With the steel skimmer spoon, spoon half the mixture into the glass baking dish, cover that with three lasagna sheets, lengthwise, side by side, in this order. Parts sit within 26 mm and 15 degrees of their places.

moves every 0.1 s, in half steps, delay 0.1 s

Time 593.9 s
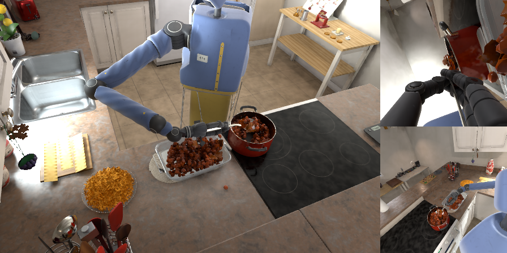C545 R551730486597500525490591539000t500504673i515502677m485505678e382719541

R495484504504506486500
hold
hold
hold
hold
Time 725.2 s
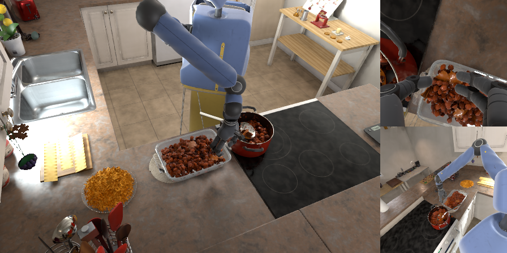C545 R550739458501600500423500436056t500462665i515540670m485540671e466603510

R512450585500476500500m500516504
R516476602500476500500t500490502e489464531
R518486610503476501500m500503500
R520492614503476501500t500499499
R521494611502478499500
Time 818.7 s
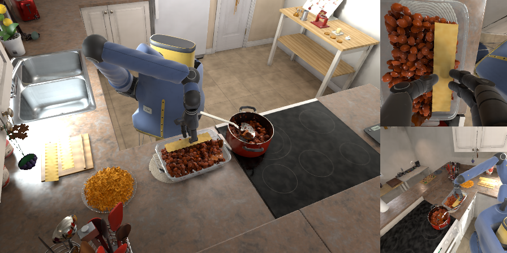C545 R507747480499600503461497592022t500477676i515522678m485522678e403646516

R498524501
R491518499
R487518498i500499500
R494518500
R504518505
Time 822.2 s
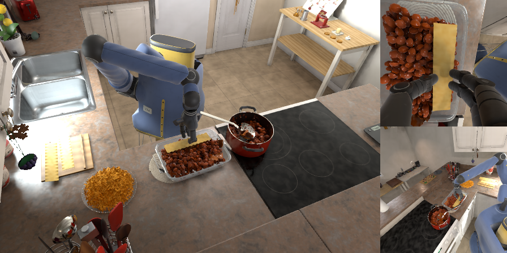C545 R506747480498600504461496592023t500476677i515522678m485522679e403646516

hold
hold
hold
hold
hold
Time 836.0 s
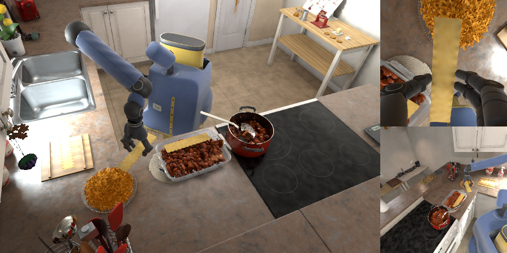C545 R451743454497600502414497551050t500463676i515535677m485535678e383643537

R614500495499530498500
R614500495499530498500t500509498i500494500
R614498495500530500500
R614500495500530500500e585504469
R614500495499530498500e589496482
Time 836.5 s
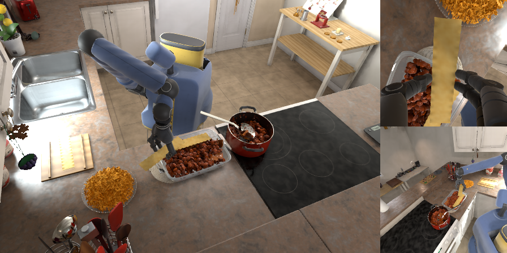C545 R478743452498600502430497572049t500463676i515535678m485535678e398645527

R615498497499530498500e585506477
R613498496497530499500e582518468
R610502494497528499500e581524466
R595514495499524498500e569526466
R577526497499518498500e549530464
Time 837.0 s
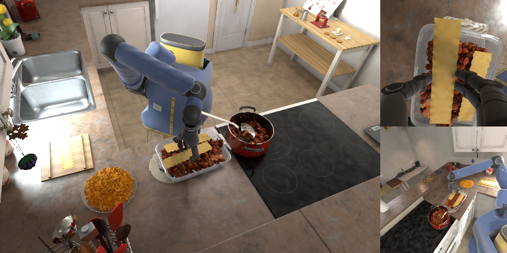C545 R508744451498600502453497588049t500463676i515535678m485535678e423647521

R542540499499510498500
R513548502
R501540504
R499526503
R499512503
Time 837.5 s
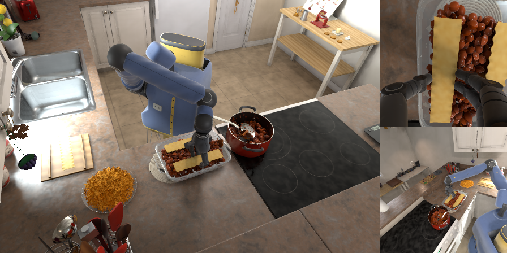C545 R519754450499600503461497592049t500463676i515535678m485535678e428654513

hold
hold
hold
Rm500494499
R501504502t500506499i500496499m500496500
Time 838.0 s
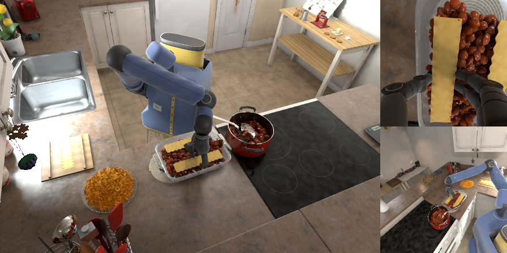C545 R519755450499600503461497592049t500464676i515535678m485535678e428655512

R501502502t500499500i500501500m500501500
Rt500495500i500505500m500505500
R498500501t500494500i500506500m500506500
R498496501t500495500i500506500m500506500
R501482502t500498500
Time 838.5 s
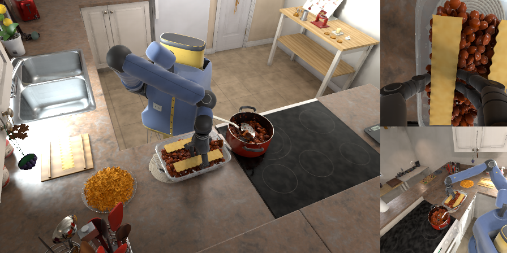C545 R519755450499600503461497592058t500459676i515539678m485539678e428655512

R501470502t500498501m500503501
R501462502m500500501
R501460502i500499500m500499500
R501474502t500501500
hold
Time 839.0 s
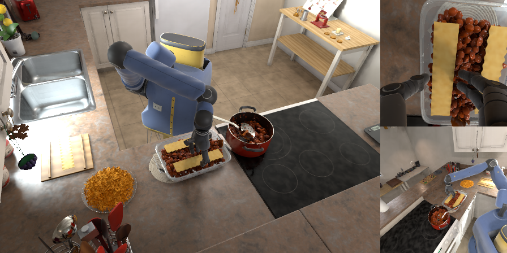C545 R519748450499600503461497592063t500457677i515542678m485542678e429651516

R501498502
hold
hold
hold
hold
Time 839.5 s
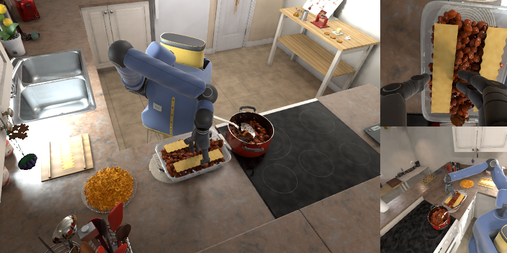C545 R519747450499600503461497592061t500457677i515541678m485541678e430651516

R499500504
hold
hold
hold
hold
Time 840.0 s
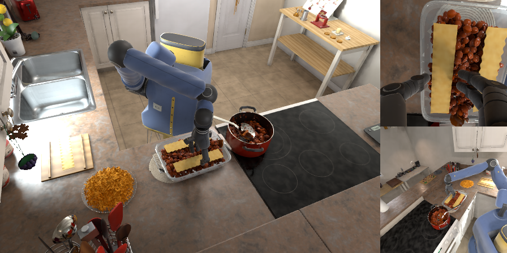C545 R518747450499600503461497592061t500457677i515541678m485541678e429651516

hold
hold
hold
hold
hold
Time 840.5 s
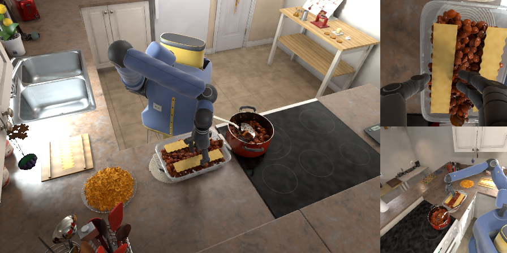C545 R518747450499600503461497592061t500457677i515541678m485541678e429651516

R501500502t500505500i500495500m500495500
R503502501t500512500i500488500m500488500
R503502501501500502500t500513500i500488500m500488500
R503502501t500513500i500488500m500488500
R503504501t500501499i500497500m500497500
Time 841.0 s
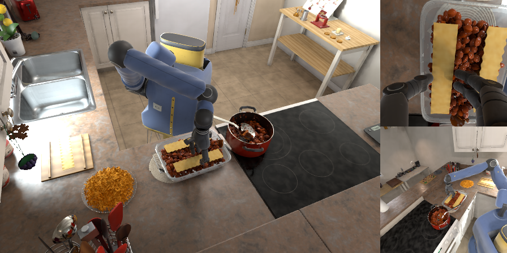C545 R519747450499600503461497592042t500467677i515532678m485532678e430651516

R501504502t500504499i500497500m500497500
R501502502t500504500i500497500m500497500
R501502504502500499500t500504500i500495500m500495500
R503502503t500503500i500495500m500495500
R503504501i500499500m500499500
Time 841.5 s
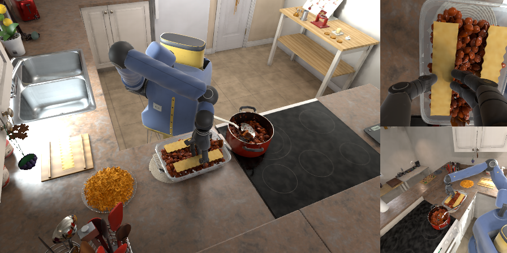C545 R519749450498600504461496592028t500475676i515525678m485525678e430652515

R503504501t500506499i500497499m500497499
R501504502t500501500i500499500m500499500
R501510502t500503499i500497499m500496499
R498516501t500505498i500495499m500494499
R492518496t500504499m500496499
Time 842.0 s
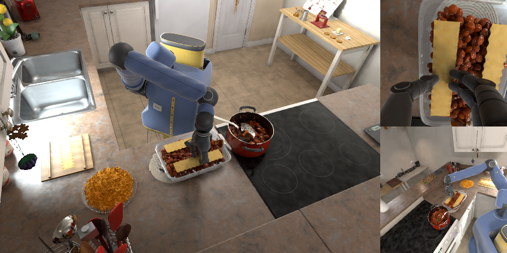C545 R519751450499600504461496592021t500478676i515522677m485521678e430653514

R487518494i500497500
R497518499t500500501i500500501m500500501
R510518503t500498501m500502501
R517518507501500502500t500497501i500502501
R515518506i500503501m500503501
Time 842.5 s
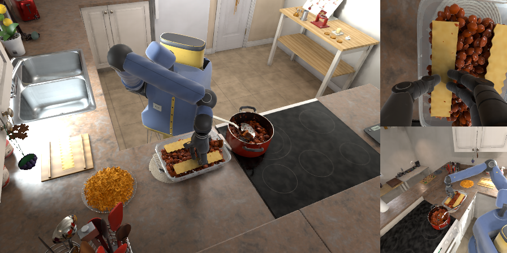C545 R518753450499600504461496592012t500482675i515517676m485517676e429654513

R503520501t500496502i500503502
R490520495i500504502m500504502
R488518496
R493520498
R505520503
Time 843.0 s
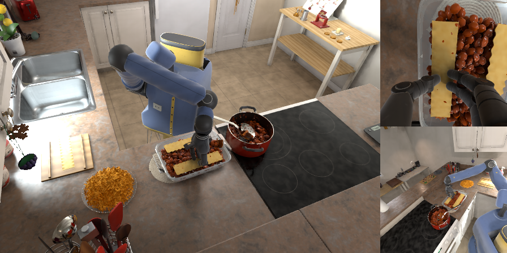C545 R518753449498600504461495592012t500482675i515517676m485517676e430654512

R513520506
R506520504
R498520501
R496518499
hold
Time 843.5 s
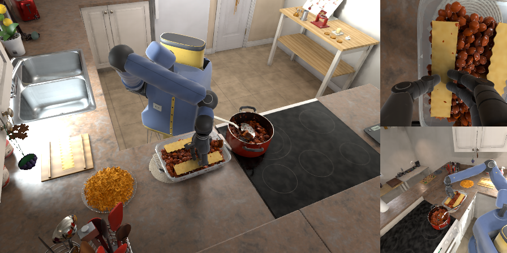C545 R519754449498600504461496592012t500482675i515517676m485517676e430655512

hold
hold
R501506502
R501494502
R501484502
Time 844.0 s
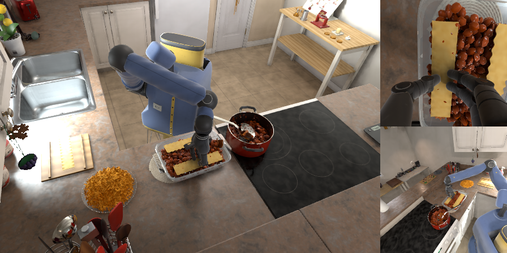C545 R518753449498600504461495592012t500482675i515517676m485517676e430654513

R501476502m500504502
R501470504
R501470504t500499500
R501480502t500498500i500501500
hold
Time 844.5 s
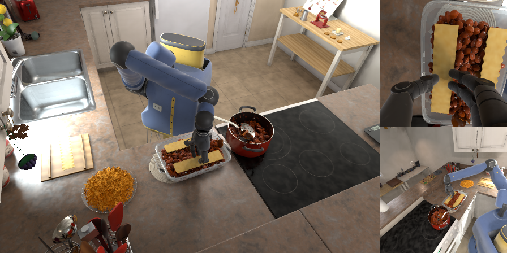C545 R518747449498600504461495592020t500478677i515520678m485521678e432652516

Rt500499500
hold
hold
R499496504e499496504
R492484507e499482522
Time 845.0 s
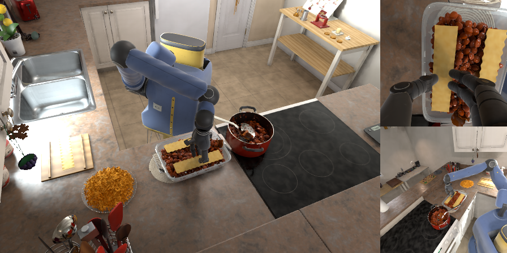C545 R518747449498600504461495592022t500477676i515521678m485521678e432651516

R484472510e498470537
R484470510e496474531
R488474508
R493486504
R497494503
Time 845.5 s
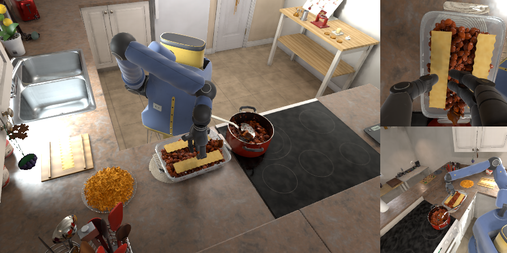C545 R515741451498600504461495592022t500477676i515521678m485521678e431645523

hold
hold
Rm500501500
Rt500493503i500507503m500508502
Rt500475507i500527507m500526506
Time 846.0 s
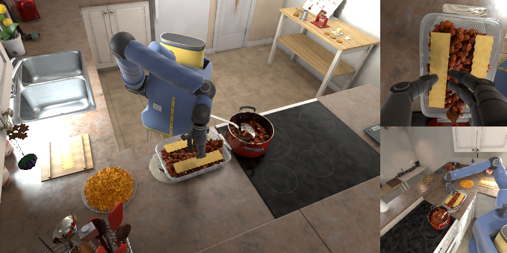C545 R515740451498600504461495592022t500477676i515521678m485521678e431645524

Rt500450505i500539506m500542506
Rt500445499i500546501m500546501
Rt500458494i500543495m500538497
Rt500478494i500530494m500530493
Rt500492497i500518495
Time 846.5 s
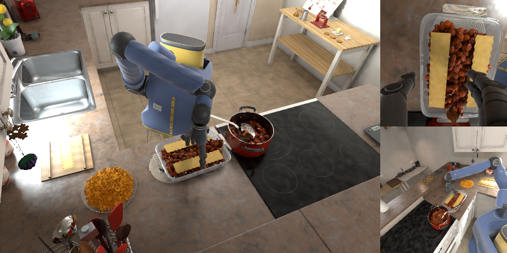C545 R515740451498600504461495592132t500418680i515573683m485572683e431645524

Rt500496498
Rt500497499
R491498503500498500500t500504499i500495499m500495499
R458498508500488500500t500512500i500489500m500488500
R425498511500478500500i500489500m500488500
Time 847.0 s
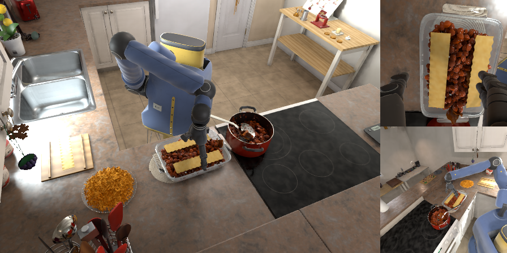C545 R514741451498600504460495592152t500410677i515589679m485588678e430645524

R401498514499472498500t500510500i500489500m500489500
R393500515499470498500t500507499i500490499m500489499
R389500516500468500500t500506499i500490499m500489499
R392500518500466500500t500506500i500489500m500488500
R391498516500468500500t500507500i500488500m500487500
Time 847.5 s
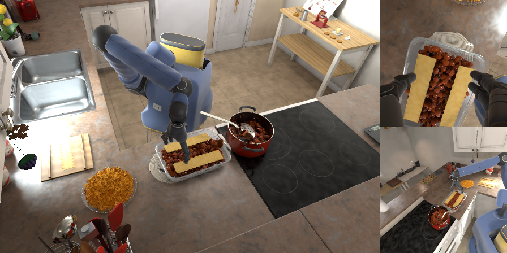C545 R489741454498600503438496579120t500426677i515570678m485568678e409640531

R393498515501468502500t500508500i500488500m500487500e439482550
R393498515501466502500t500508500i500488500m500488500e447482554
R393498515501466502500t500508500i500488500m500488497e445486555
R393500515500468500500t500509500i500488496m500488492e444490553
R395500514500468500500t500509500i500488491e445492550
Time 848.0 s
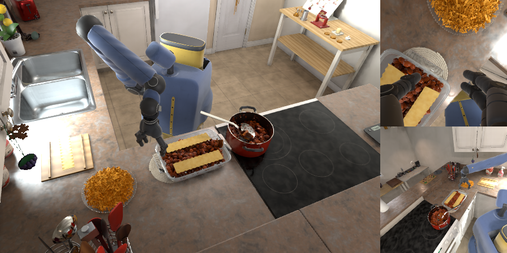C545 R459741458498600502417497555091t500437677i515552678m485550677e390636545

R393498515499466503500t500510500i500494494m500495493e433504538
R393498515499466503500t500510499i500496493e428512531
R391500514501468502500t500512492m500499498e422522524
R393500515501468502500t500507495i500499499m500499499e427520529
R393500515501468502500t500502501i500497499m500497499e433518533
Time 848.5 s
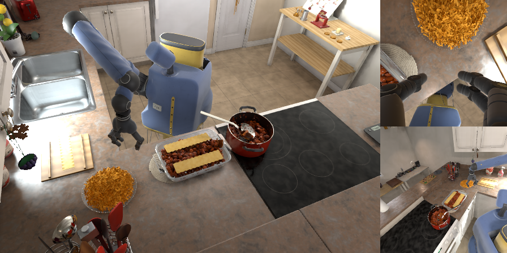C545 R429742462498600501404498527064t500453675i515539668m485540668e370638556

R396498516501468502500t500501499i500500499m500500499e432524529
R393502515501470502500t500503497i500500499m500499500e437522532
R393508513501470502500t500505495i500499499m500499500
R395512514501472502500t500502495i500501501m500501501
R398518516499476503500
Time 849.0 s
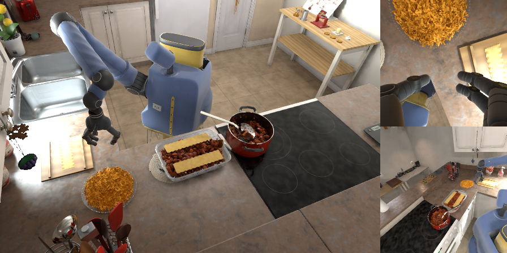C545 R400743466499600500400499498057t500459670i515539667m485538667e353643567

R398524516499478503500t500499498
R395528514501478502500e460518532
R397532514501480502500e446534521
R401534513499480503500e434546516
R400536515501482502500
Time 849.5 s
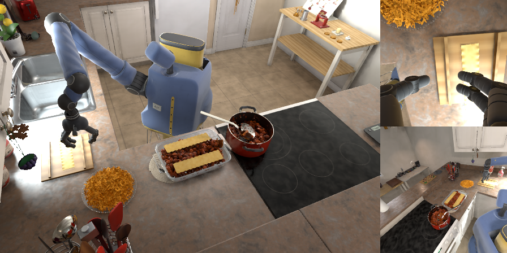C545 R372750470499600500403499476058t500459666i515540668m485539668e339649576

R404532516501482502500
R424524511499484503500
R448516507499490503500
R473506503
hold
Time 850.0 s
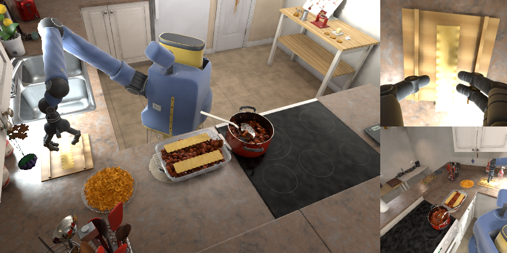C545 R348759473499600499408499462058t500459666i515540668m485539668e328658582

R503496501501500502500
hold
R503498501
hold
hold
R504496501
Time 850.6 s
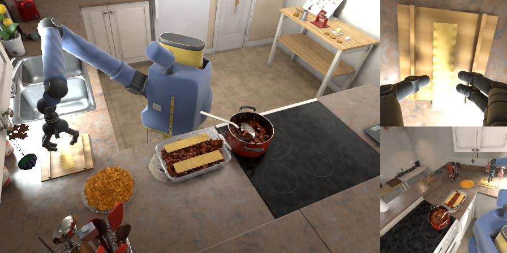C545 R347759473499600499408498462058t500459666i515540668m485539668e328657581

R506496500
hold
hold
R503516501
R503532501
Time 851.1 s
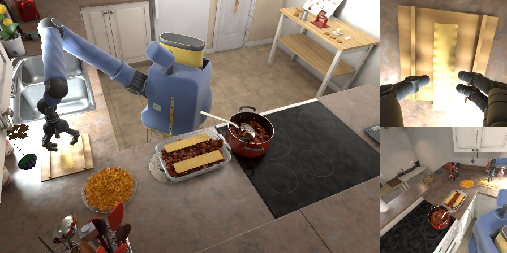C545 R348761473498600499408498462058t500459666i515540668m485539668e328658581

R500532500
R502522499
R503516501
R503514503e496506499
Re497504499
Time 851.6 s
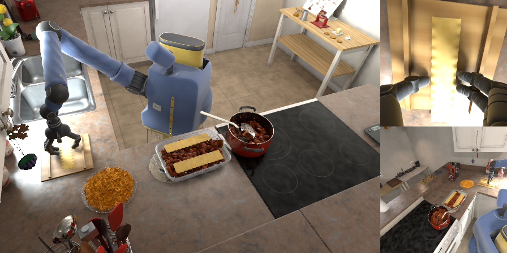C545 R348767472499600499408499462058t500459666i515540668m485539668e325661579

hold
hold
R500508500t500503496i500494492m500494492
Rt500512493i500488492m500489492
R501508502t500512494i500489494m500489494
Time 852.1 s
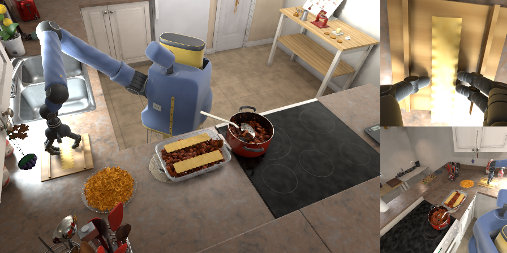C545 R348768472499600500408499462052t500461663i515535664m485535664e325661579

R503504501t500507498i500492498m500503501
Rt500496504i500502500m500501500
Rt500498505i500500499
Rt500498504
Rt500502499i500499498m500498498
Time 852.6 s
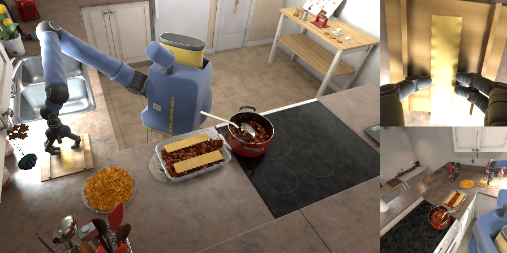C545 R348768472499600499408499462047t500464662i515533661m485534661e325661579

Ri500498498m500497498
Ri500498499
Rt500503498
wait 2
R503498501
R503494501
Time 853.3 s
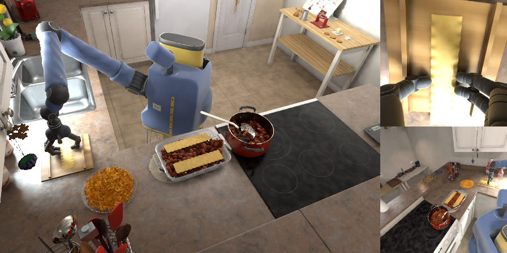C545 R348769472499600499408498462047t500464660i515533660m485533660e325661579

R503492501
R503490501
R503486501t500503498i500498500m500497499
R503482501t500504498i500497500
R503480501m500496500
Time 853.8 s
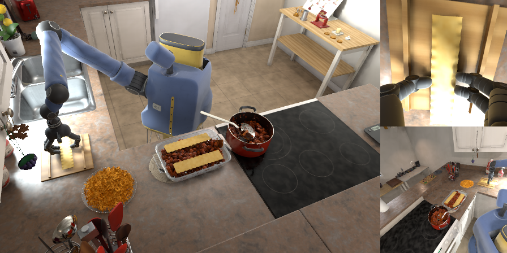C545 R348767473499600499408498462046t500465660i515533660m485533660e326660580

R503478501t500504498m500496499
R503476501
R503478501i500497499
R503484501
hold
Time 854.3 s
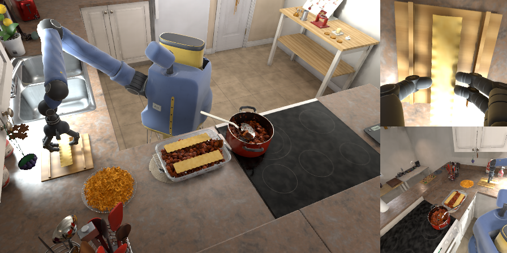C545 R348761473499600499408498462045t500465659i515533661m485533661e327658581

hold
hold
R531476498500504500500
R558454497500510500500
R582438498501514502500e537468492
R590440499501516502500e542466488
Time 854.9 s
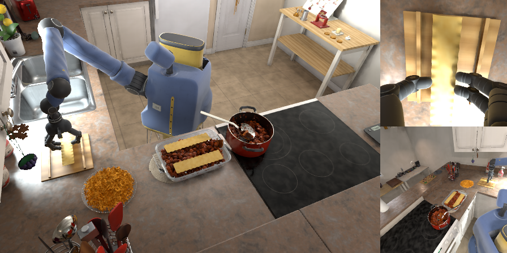C545 R353757472499600499406499465045t500465659i515533661m485533661e330656580

R598450496500520500500e537474483
R602464495499524498500e530482477
R606478496499526498500
R609490497501528497500
R611496496501528497500
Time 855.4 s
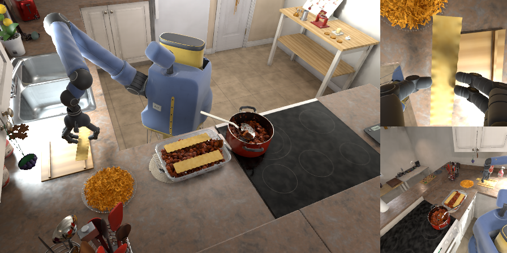C545 R379746471498600499401497484045t500465659i515533661m485533661e341648575

R613498496500530500500e528496457
R613498496500530500500e531494456
R611498496499530498500e531498454
R611500496499532498500e530500452
R611500496499532498500e533502449
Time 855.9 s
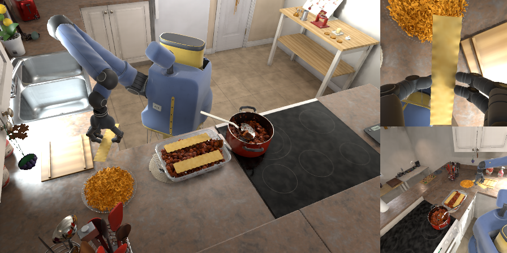C545 R408745470497600500401497512045t500465659i515533661m485533661e351646563

R611498496501532497500e536502445
R611498496501532497500e539502447
R611498496499532498500e543504445
R611500496499532498500e545506445
R610500494499532498500e549506445
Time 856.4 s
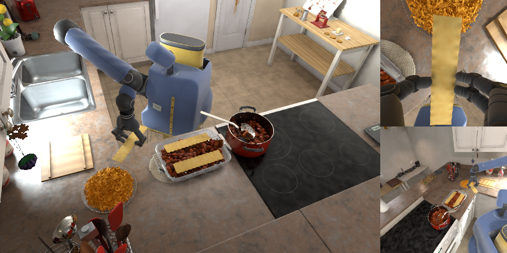C545 R437745469497600501409497541045t500465659i515533661m485533661e364645549

R613498496499532498500e553506446
R611498496499530498500e556506447
R611498496499530498500e560508448
R611498496499532498500e562510447
R611500496499532498500e567512450
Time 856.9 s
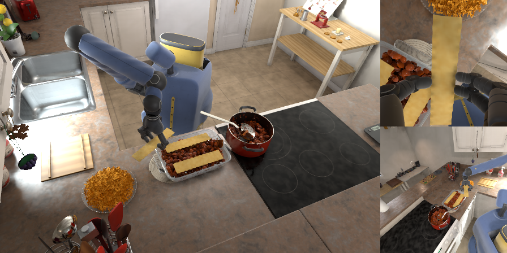C545 R466745467498600501425498566045t500465659i515533661m485533661e381645535

R609498497499530498500e573508459
R611498496499530498500e585494477
R611498496499530498500e589492482
R607500498500528500500
R596508497499524498500
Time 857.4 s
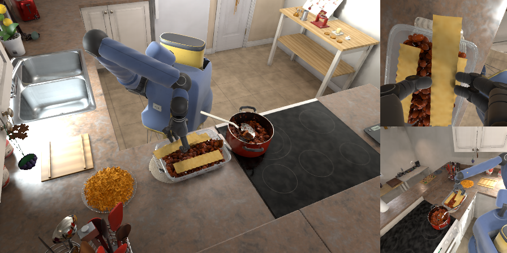C545 R496745466498600502447498585045t500465659i515533661m485533661e404644526

R581518496499520498500
R548530498499512498500
R520540502
R501534502
R499522503499500498500
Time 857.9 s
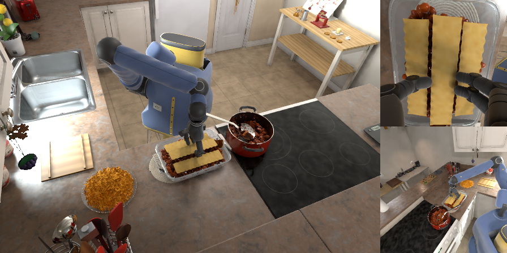C545 R513752465499600502461497592045t500465659i515533661m485533661e416650518

R501508502
hold
hold
R501500502
hold
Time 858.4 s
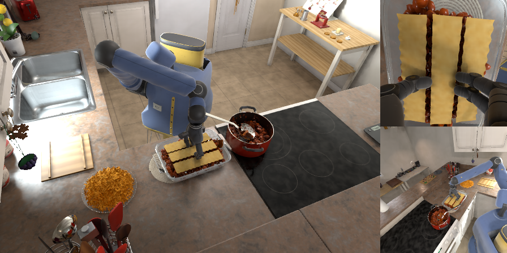C545 R512755465499600502461498592045t500465659i515533661m485533661e415651516

R501500502
R499500503
hold
R501500502
hold
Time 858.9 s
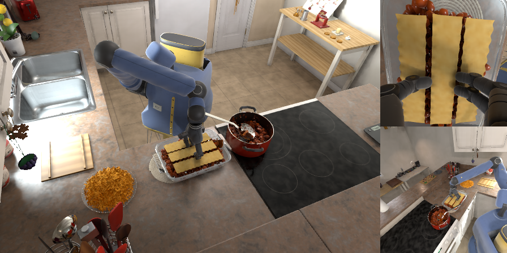C545 R512755465499600502460498592045t500465659i515533661m485533661e414652516

hold
hold
Rm500497499
R501498502t500501499i500499500m500499500
R501496502t500500501i500501500m500501500
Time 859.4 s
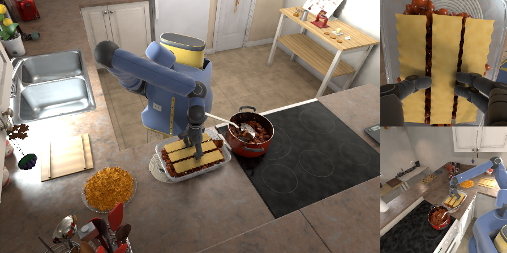C545 R512755465499600502460498592045t500465659i515533661m485533661e414652516

R503494501t500498503i500502500m500502500
R503492501t500496506i500504502m500504502
R501490502t500497505m500504503
R501486502t500499503i500503502
R503480501t500499501i500503503m500502503
